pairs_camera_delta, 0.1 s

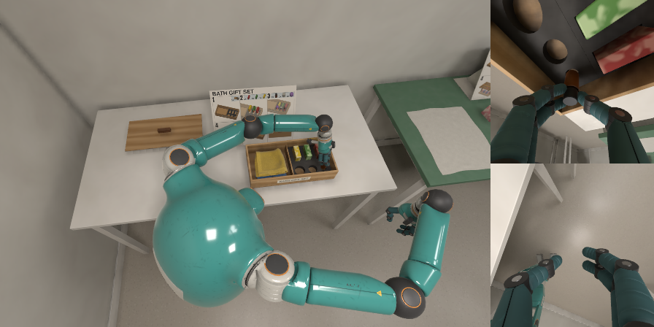R 570 227 928, 2 49 87, 66 65 -38, 30, tips 0 -24 145, 12 23 147, -12 23 147. L 388 -15 1169, 29 64 71, 49 -74 46, 13, tips 0 14 145, 12 -16 147, -12 -15 146. Base. Camera 1101, -2 -50 -86

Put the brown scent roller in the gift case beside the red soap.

R: position x=+0 y=+0 z=+0 grip=+1 thumb thumb_x=+0 thumb_y=+0 thumb_z=+0 index index_x=+0 index_y=+0 index_z=+0 middle middle_x=+0 middle_y=+0 middle_z=+0 | L: position x=+0 y=+2 z=+6 rotation rx=+0.0 ry=+0.6 rz=-0.4 grip=-13 thumb thumb_x=+0 thumb_y=-12 thumb_z=-5 index index_x=+0 index_y=+13 index_z=-5 middle middle_x=+0 middle_y=+9 middle_z=-3 | base forward=+0 left=+0 turn_left=+0.0
